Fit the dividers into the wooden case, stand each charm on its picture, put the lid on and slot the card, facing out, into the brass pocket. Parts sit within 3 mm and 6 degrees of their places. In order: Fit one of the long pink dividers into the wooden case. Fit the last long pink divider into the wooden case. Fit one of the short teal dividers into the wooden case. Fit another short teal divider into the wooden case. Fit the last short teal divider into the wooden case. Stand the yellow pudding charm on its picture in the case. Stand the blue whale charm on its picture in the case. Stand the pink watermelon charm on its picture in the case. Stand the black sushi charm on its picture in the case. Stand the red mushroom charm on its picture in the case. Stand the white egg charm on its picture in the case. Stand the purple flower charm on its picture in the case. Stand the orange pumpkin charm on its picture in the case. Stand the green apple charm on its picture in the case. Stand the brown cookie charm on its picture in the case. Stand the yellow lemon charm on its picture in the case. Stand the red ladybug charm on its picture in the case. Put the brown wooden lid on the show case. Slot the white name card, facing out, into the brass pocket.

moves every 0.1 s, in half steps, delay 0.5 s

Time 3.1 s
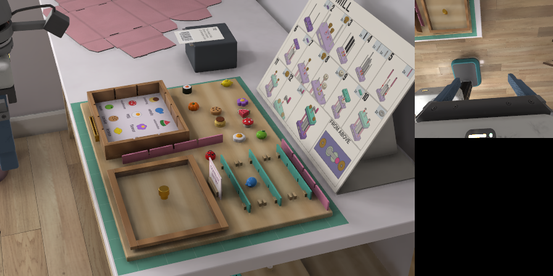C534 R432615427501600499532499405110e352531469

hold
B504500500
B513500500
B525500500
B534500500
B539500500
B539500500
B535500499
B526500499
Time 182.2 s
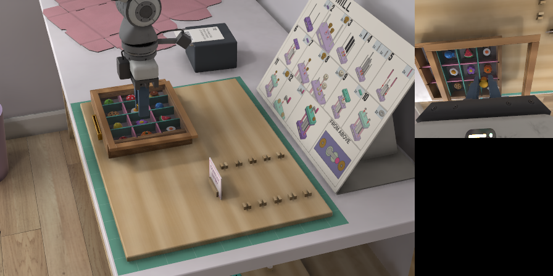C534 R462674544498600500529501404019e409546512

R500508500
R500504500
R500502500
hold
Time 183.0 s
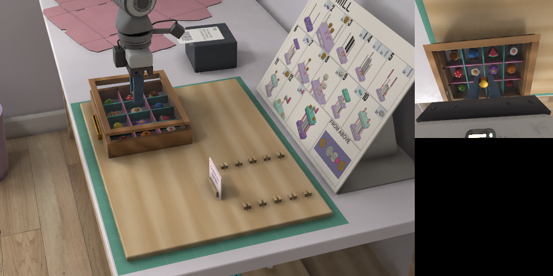C534 R459675557497600501529502404019e409549520

hold
R500504500
R500508500
R500508500
R500506500
R500504500
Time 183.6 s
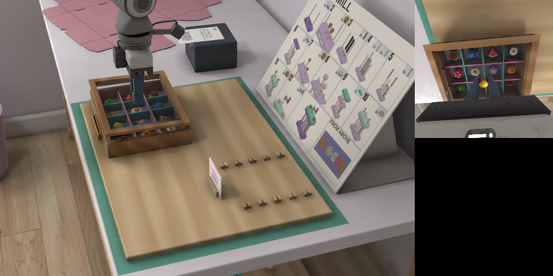C534 R459676557497600501529502404019e409549520

R502502498
R504500496
R506500496
R504502498500500498500
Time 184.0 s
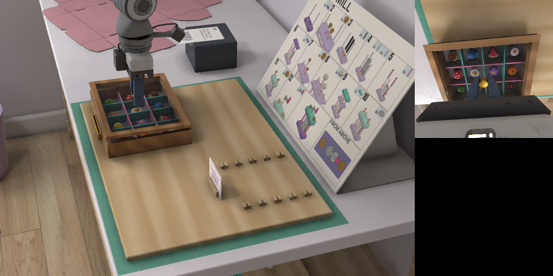C534 R459677557497600501529502404019e410550521

R500504500498500496500
R500506500498500496500
R500506500
R500506500500500498500
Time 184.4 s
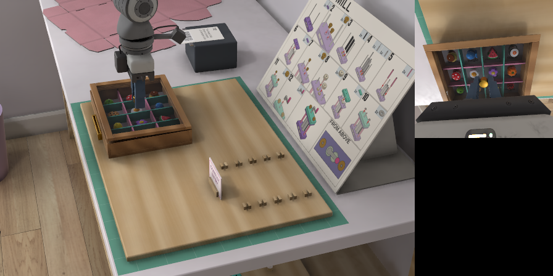C534 R460678557497600501529502404019e410550521

R500506500
R498506500
hold
hold
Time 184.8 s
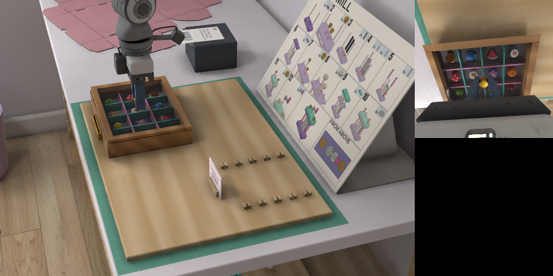C534 R460679557499600501529501404019e410551522

R500498500
hold
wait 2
R500500500500500500511
hold
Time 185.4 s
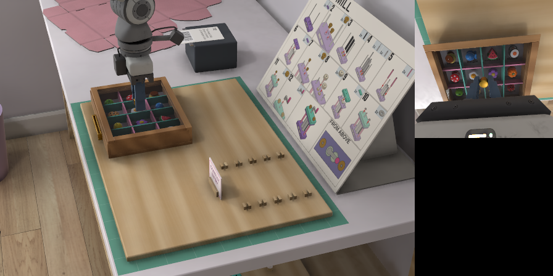C534 R460680557500600501529501404019e410551522

hold
hold
hold
hold
R500488500
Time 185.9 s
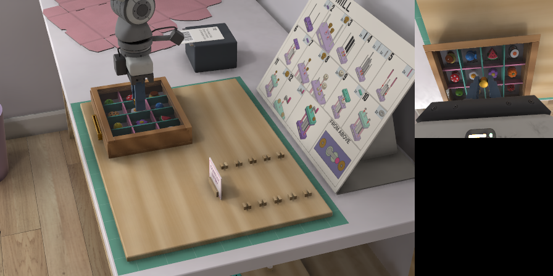C534 R460680557500600501529501404019e410551522

R498474500
R498462498
R502460496500496500500
R514474480500484500500
R529490460500468500484
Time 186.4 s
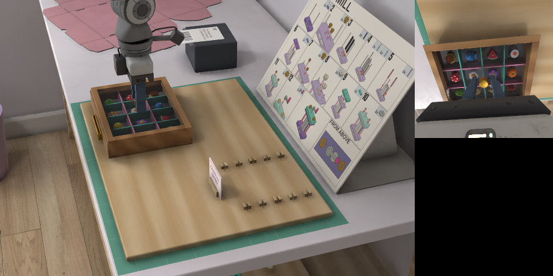C534 R460679557499600501529501404030e410551522

R545500433500450500500
R559500415500436500500
R565500405500428500500
R567500403500424500500
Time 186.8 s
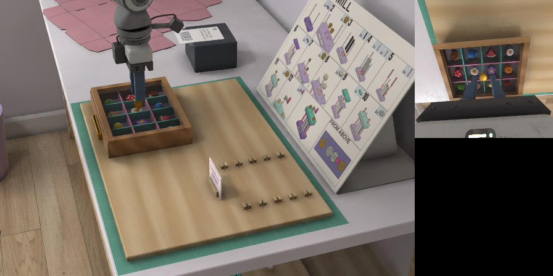C534 R460672556500600501532501405030e407548519

R567500403500424500500
R565500401500424500500
R565500401502424498500
R565500403502424498500
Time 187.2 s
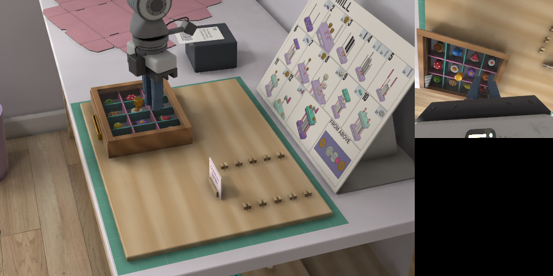C534 R469672543500600500561501421017e411548513

R563500409500428498500
R557502419498436498500
R539510442498454500500
R522518466500474500500
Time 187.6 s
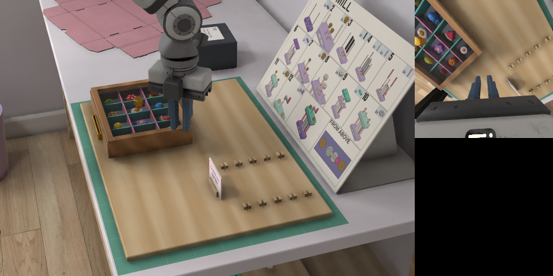C534 R485672519499600500596501472014e418550503

R510516486500488500500
R502512496
R500506500
hold
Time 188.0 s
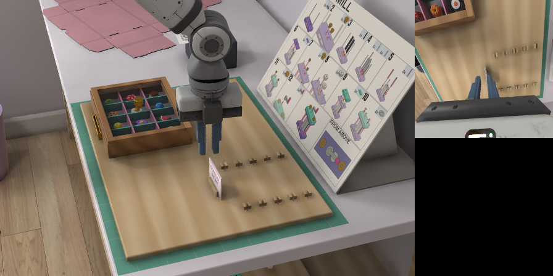C534 R498672501500600500598500521014e426555494

R500500500
hold
hold
R500514502
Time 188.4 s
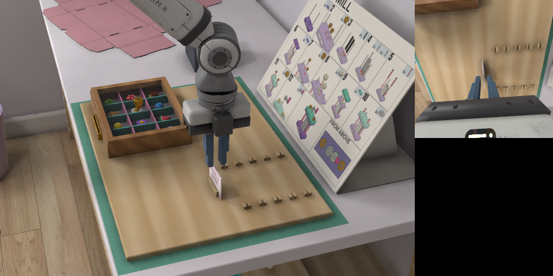C534 R500675498499600500596501530014e429558492

R500528502
R500526500
R500512500
R500502500
R500500500
R500500500500500500486
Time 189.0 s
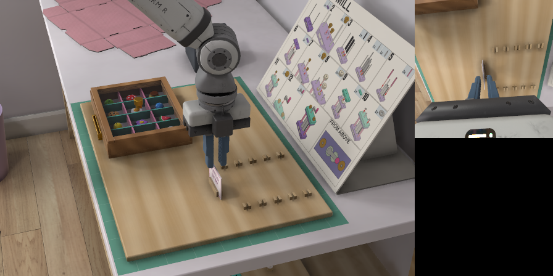C534 R500676498500600500596500529014e430559492

hold
hold
hold
hold
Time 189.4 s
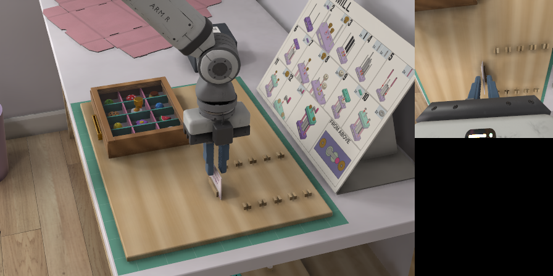C534 R500680498500600500596500529014e431560492

hold
R500484500
R500464500
R494436506
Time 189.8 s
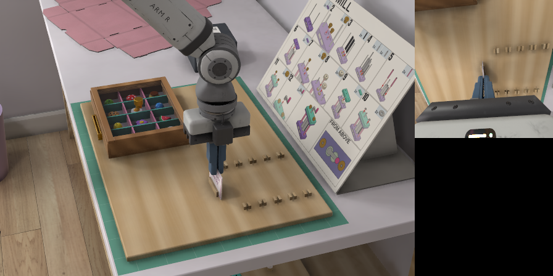C534 R500680498500600500596500529002e431560492

R482420514
R458428533502500500500
R435450555504500500500
R417476571506500502500
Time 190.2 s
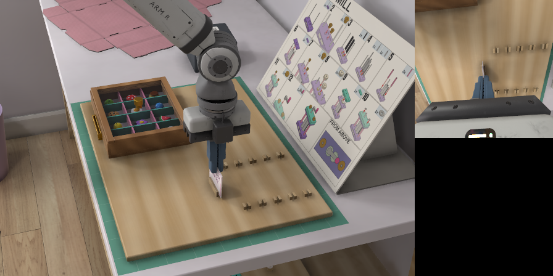C534 R500678498499600500596501529001e431560492

R409492577506500502500
R405498581506500502500
R403500581506500502500
R403500581506500504500
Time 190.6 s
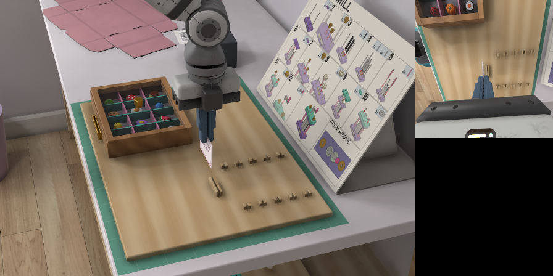C534 R494663503500600501596500529001e422551493

R405500581506500504500
R405500583506500502500
R403500583506500502500
R405502581506500502500
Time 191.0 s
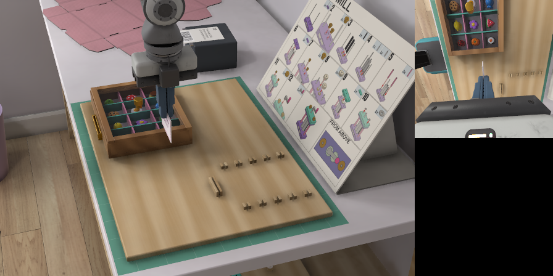C534 R474661520499600505596499529001e409543498

R411508577506500502500
R427524561506500502500
R447540545
R472546526
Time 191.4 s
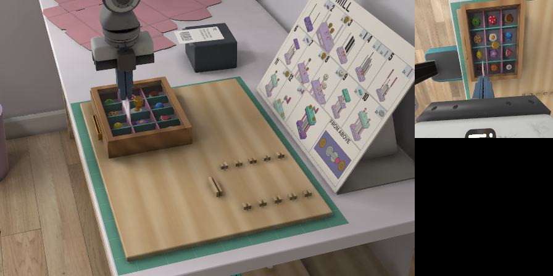C534 R453661538498600509596500529001e397538503

R490542510502500502500
R498528502
R500516500
R500508500
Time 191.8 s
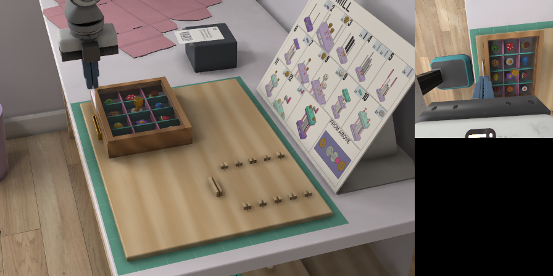C534 R436665552497599513596499529001e389536508

R500504500
hold
hold
hold
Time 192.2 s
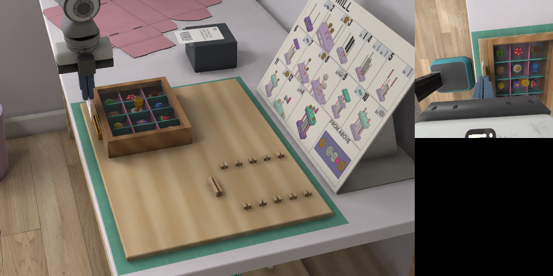C534 R433672554496599513596500529001e393539513

R502502500
R506504502
R508506504
R508506502
R506508500
R504508496
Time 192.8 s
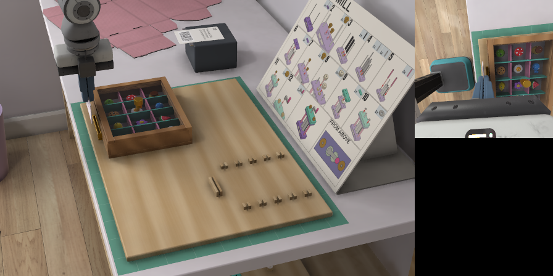C534 R433674554496599513596500529001e394539514

R504506494
R506504490
R506506490
R506506490
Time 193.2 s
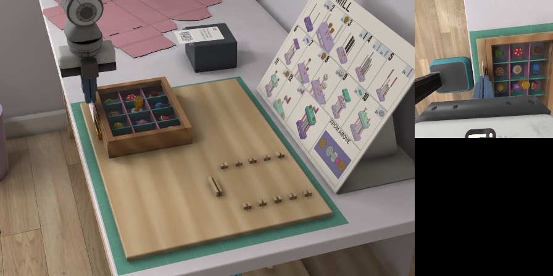C534 R435675555496599513596500529001e396540515

R506506490
R506506488
R506504490
R506500492
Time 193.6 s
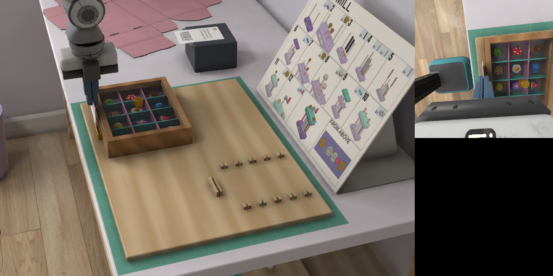C534 R436675554496599514596500529001e397541515

R504500492
R502500490500500498500
R500500490
R500502492496500498500
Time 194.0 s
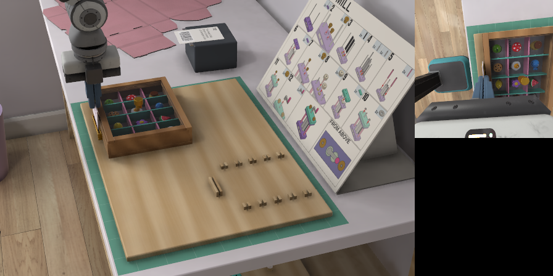C534 R437676552496599514596500529001e398541514

R500506496492500498500
R500510500488500496500
R498510502488500496500
R498508504488500496500
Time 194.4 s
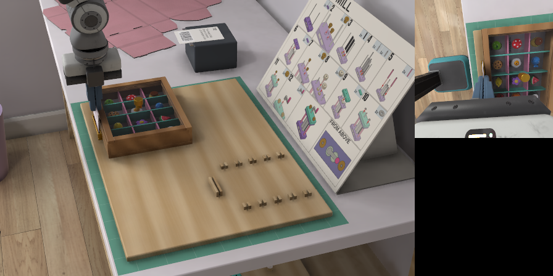C534 R437677550496599513596500529001e398541513

R500506504490500498500
R500506504494500498500
R500506504496500498500
hold
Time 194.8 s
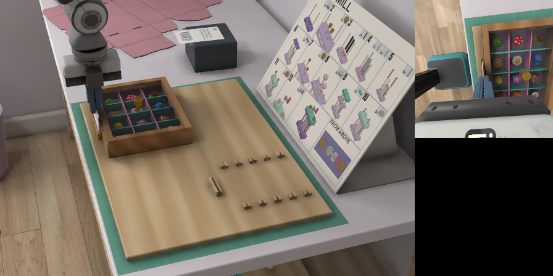C534 R438678549498600508596500529001e398541515

hold
R500502502500500500510
R500502502500500500509
hold
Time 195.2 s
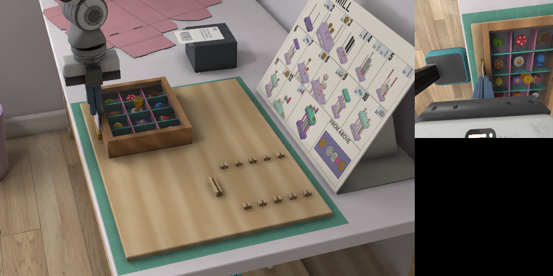C534 R437679550500600501596500529001e398543518

hold
hold
hold
hold
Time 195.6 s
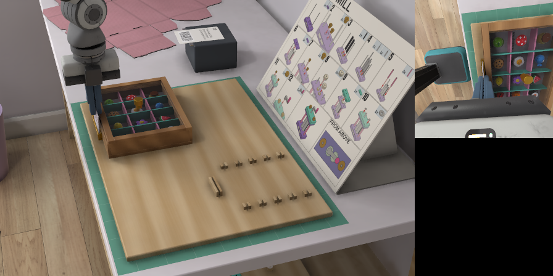C534 R437679550500600500596500529001e398543518

R500492500
R500482500
R500464498
R498448498500500500540
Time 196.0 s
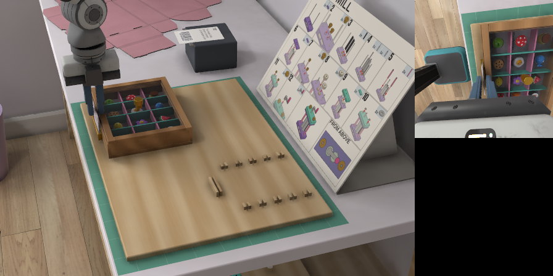C534 R437680550500600500596500529010e398543519

R500432500500500500540
R500424502500500500540
R500422500500500500540
R498428500500500500540
R500446500500500500540
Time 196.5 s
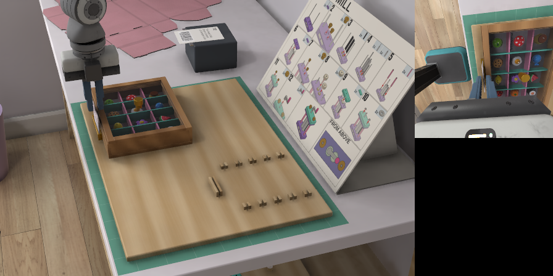C534 R437677550500600500596500529010e396541516

R500466500500500500533
R500484500
hold
hold
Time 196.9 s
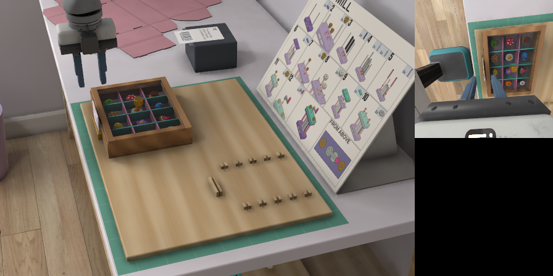C534 R437662550501600500596499529034e386535509

hold
hold
hold
hold
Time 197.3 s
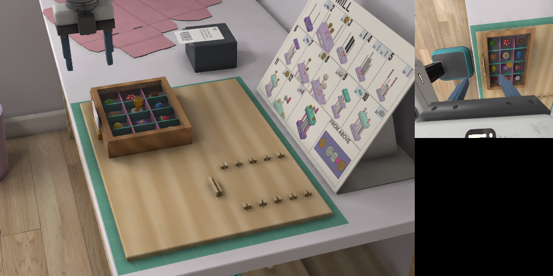C534 R437651550501600501596499529074e382533505

hold
hold
hold
hold
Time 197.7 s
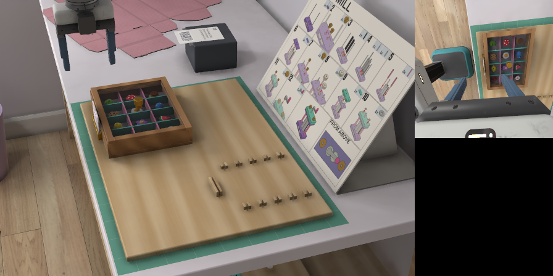C534 R437651550501600501596499529080e382533505

hold
hold
hold
hold
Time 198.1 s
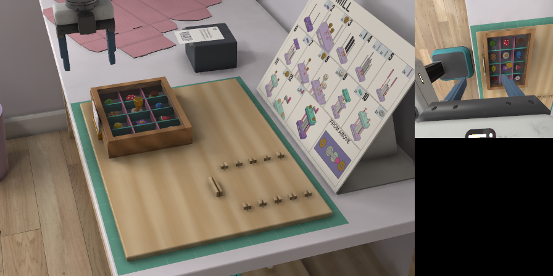C534 R437652550501600501596499529080e382533505

done
